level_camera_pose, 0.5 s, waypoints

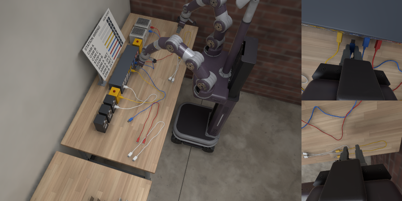R 221 1367 1497, -21 98 7, 29 0 96, 24. L -95 1491 1229, -33 94 10, 29 0 96, 15. Base. Camera 1551, 0 85 53, 100 0 0
R555842624479598507529500596024 L476873557467594510529500596015 B500500500

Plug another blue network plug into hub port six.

R555842624479598507529499596024 L474873558467594510529500596000
